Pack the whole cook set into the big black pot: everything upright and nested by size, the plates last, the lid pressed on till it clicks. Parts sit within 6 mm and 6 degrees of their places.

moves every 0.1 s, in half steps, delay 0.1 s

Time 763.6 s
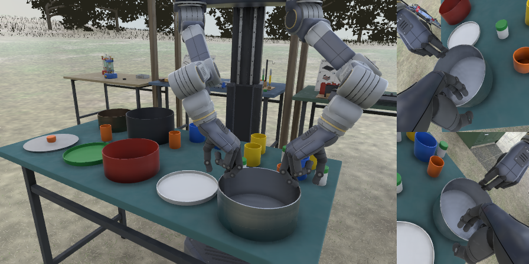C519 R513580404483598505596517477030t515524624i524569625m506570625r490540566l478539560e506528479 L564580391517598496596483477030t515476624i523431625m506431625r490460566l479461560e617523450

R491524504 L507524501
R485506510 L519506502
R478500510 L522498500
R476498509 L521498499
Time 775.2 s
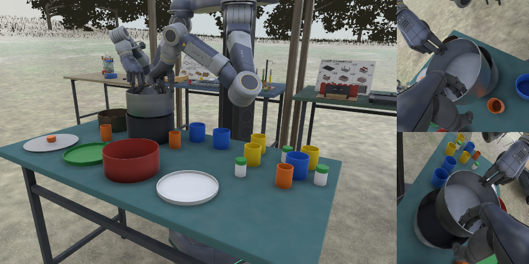C519 R431551552489599511569515429030t515524624i525569625m506569625r490540566l478539560e438544616 L470550511510599489568485428031t515476624i524430625m507430625r490460566l479461560e539538471

B499498495
Ri496473490 B499498495
B499498495
Li497525492 B500498496
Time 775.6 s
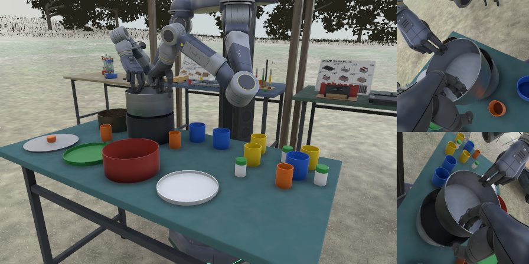C519 R430551554489599511567515428030t515524624i525569625m506569625r490540566l478539560e438544618 L469551512510599489566485427031t515476624i524430625m507430625r490460566l479461560e537538472

B500499497
B500499497
B500499497
hold
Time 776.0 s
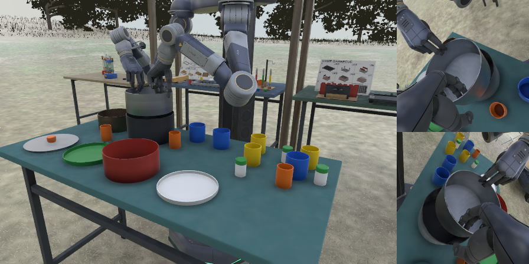C519 R430551556490599511567515427030t515524624i524569625m506569625r490540566l478539560e439544620 L468551513510599489566485426031t515476624i524430626m507430625r490460566l479461560e536538472

Rm499487495 Li496525491m498518492
B499500499
Li497525491 B499498495
B498494485
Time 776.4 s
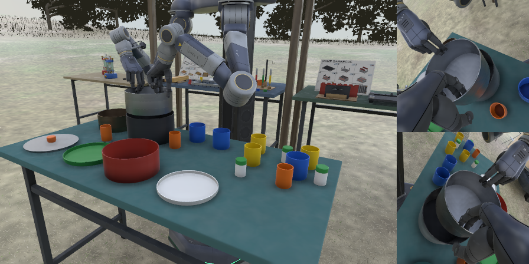C519 R430551556490599511566515427030t515524624i524569625m506569625r490540566l478539560e439544620 L467551514510599489565485426031t515476624i522430625m505430625r490460566l479461560e535538472

B497491478
B497493482
hold
Ri496473490 Lm501518493
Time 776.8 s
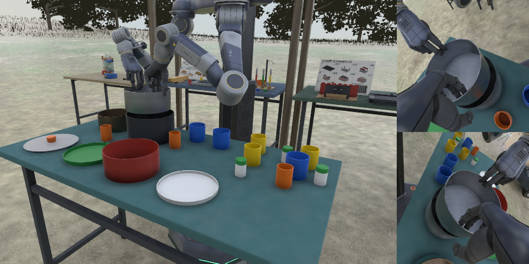C519 R428551565490599511563515423030t515524624i524569625m506569625r490540566l478539560e440544627 L463550521509599488561485422030t515476624i523431625m505431625r490460566l479461560e529538475

hold
hold
hold
hold
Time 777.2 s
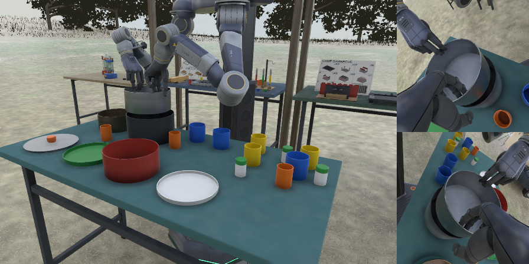C519 R428551563490599512563515424031t515524624i523570625m506569625r490540566l478539560e440544627 L464551519509599488562485423030t515476624i523431625m507431625r490460566l479461560e529538475

hold
hold
hold
hold
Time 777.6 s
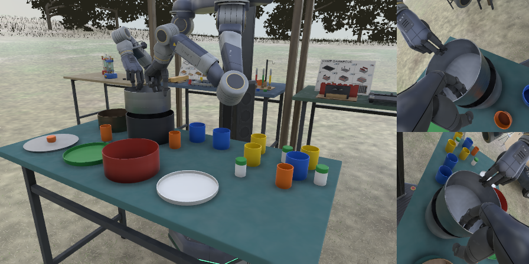C519 R428551564490599511563515424030t515524624i523570625m506569625r490540566l478539560e440544627 L464550520509599488562485423030t515476624i523431625m507431625r490460566l479461560e529538475

R495500509502502501500e495494507 L509502493498500499500
R490500518503502503500e490490516 L515502486497498497500m499518494
R486500521505502504500e487488519 Lm499516494
Rm500489496e488488515 Li498522491m499515494
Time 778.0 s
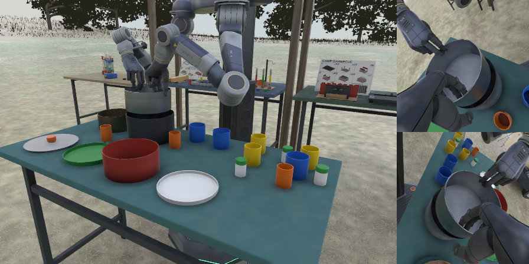C519 R429551564490599511563515424030t515524624i523569625m506569625r490540566l478539560e440544629 L464551520509599489562486423029t515476624i523432625m507432625r490460566l479461560e530539475

Li498522492
Lm499516494
Lm499516494
hold
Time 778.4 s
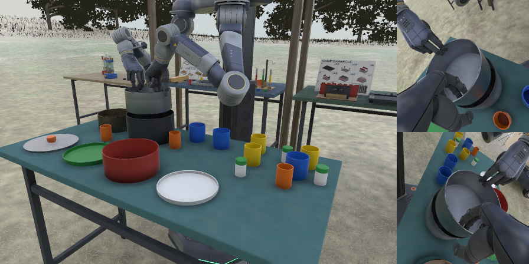C519 R429551564491599512563515424030t515524624i523570625m507569625r490540566l478539560e439543630 L464551520509599489562486423030t515476624i525431625m506431625r490460566l479461560e530538475

R488504517 L512506485
R490522516e504500518 L516524484m499516494
R492542516e513502530 L519546483m499515494
R492562516e520502539 L519566483
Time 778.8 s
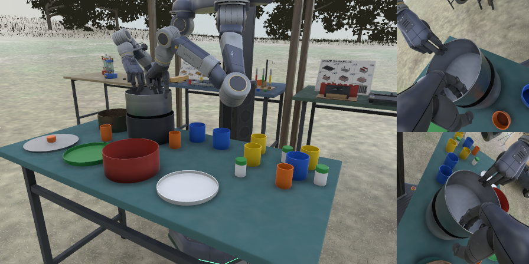C519 R429554564491599512563515424030t515524624i523569625m507569625r490540566l478539560e440543631 L465554520509599489562486423030t515476624i525431625m506431625r490460566l479461560e532540476

R490576518e521500543 L514578484
R485584518e522502540 L512584485
R483584517m499488496e529510525 L510586484i496521493
R483580517e536514513 L510582482m499514494
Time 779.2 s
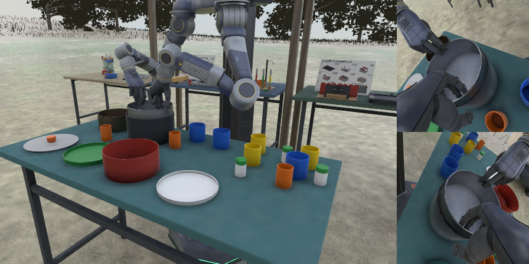C519 R430570564491599512563515424030t515524624i523569625m507569625r490540566l478539560e445544638 L465570520509599489562486423029t515476624i525432625m506432625r490460566l479461560e541545485

R486572516 L510574482
R486556516 L512558483
R487538514 L510540482
R490518509 L505520491
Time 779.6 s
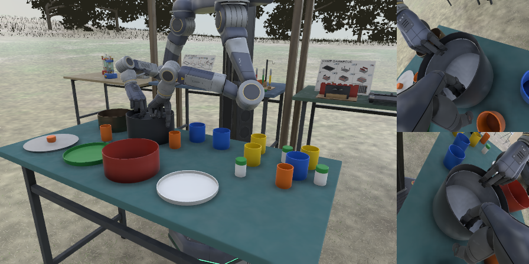C519 R430584564491599511563515424029t515524624i523568625m506568625r490540565l478539560e452548639 L465583520509599489562486423029t515476624i522432625m506432625r490460565l478461560e547547490

R495512502m500491497r500500502 L499514497i499520493r500500502
R499510496i498478492m500493498r500500503 L493512502m500511496r500500503
R502506494i498482493m500497499 L493508502i499515495m500508497
R501504498i498487494m500501500r500500504 L498506499i499510496m500503498r500500504
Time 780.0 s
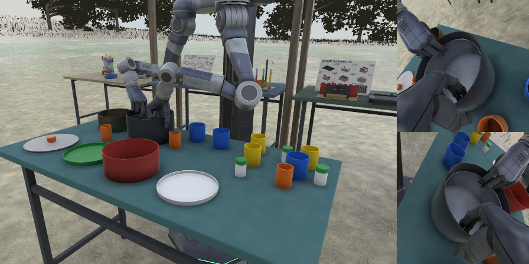C519 R431585562489599512562516423019t515524624i523557623m506559622r490540564l478539560e453548638 L463585522509599487562484423020t515476624i523441623m506440622r490460564l478461560e545548491

Ri498492496m500508502r500500504 Li499506498m500499500r500499504
Ri499496499m500509503r500500504 Li500503499m500497501r500499504
Ri500499500 Li500501500m500495502r500499504
Ri501502500r500501504 Li500499500m500492503
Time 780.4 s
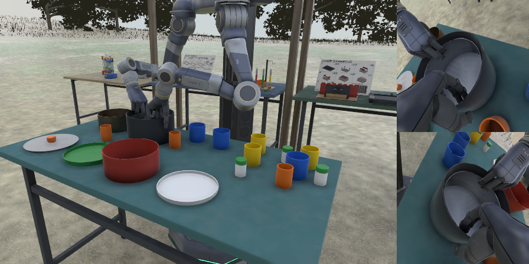C519 R432585561489599513562517423022t515524624i521555622m506567625r490540565l478539560e452548637 L463585523510599487562484423020t515476624i523441623m506440622r490460565l479461560e544548491

Ri501504501 Li500498501m500492503
Rt500498501i502509502m500503500 L503502497t500502500i500494501m500492502
R499496504i502510502 L503494497i501492501
R499484504t500498500i501511502 L503484497i501491501r500501503
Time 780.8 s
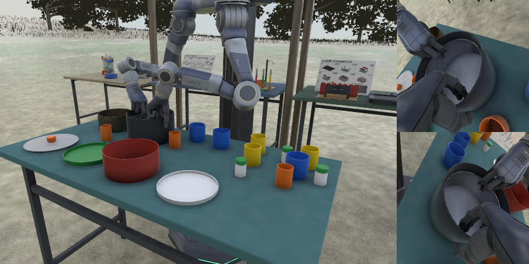C519 R431584561489599513562517423028t515523624i523562624m506570625r490541566l478539560e452548637 L463584522510599486562483423028t515477624i523437624m506430625r490459567l479461560e544548491

R499462502i501508502 L501464498i501493501
R501442496i500505501r500500499 L501444496r500500499
R504432482500502500500r500500498 L503434486500502500500r500500498
R505436461500506500500 L500436468500504500500
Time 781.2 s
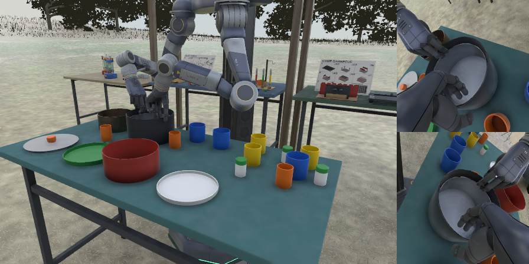C519 R431575561489598513562517423035t515522624i524571625m506571625r490541568l478539560e448547637 L463575521511599487562483423034t515478624i524429625m506428625r490460568l479461560e542548489

R505460430500508500500 L495456437500506500500r500500498
R506484403500510500500 L491480410500508500500
R507494390500510500500e444470423 L491494397500510500500
R507498388500510500500e452468420 L492498396500510500500
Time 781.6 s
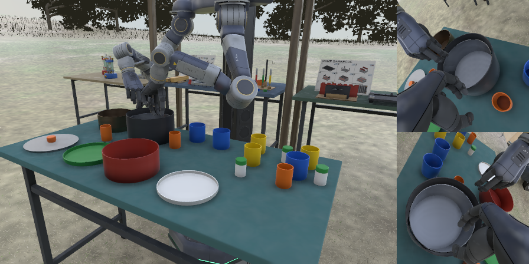C519 R432567544490598514557517420035t515522624i524572625m506571625r490541567l478539560e436542627 L462567506510599486558483420034t515478624i524429625m506428625r490460566l479461560e538543481

R507500390499512502500e466468416 L491500397500510500500
R508500393497512501500e475468413 L491500397498510499500
R508502393497512501500 L490500397498510499500
R506502392497512501500 L489498399500508500500
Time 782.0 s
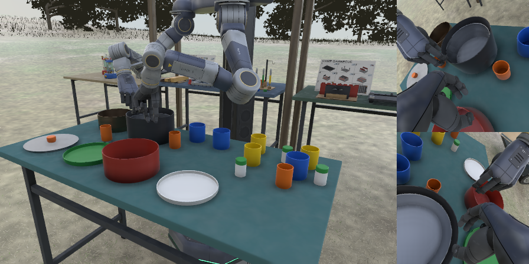C519 R433567519492598516550518415035t515522624i524572625m506571625r490541567l478539560e428534608 L459568482509599485551483416034t515478624i524429625m506428625r490460566l479461560e538536473

R504502391497510501500 L489498399500508500500
R503508393499510502500 L491500397497510501500
R505518396499512502500 L491502397497510501500e470454466
R503528406497512501500 L491506399500510500500e463452468
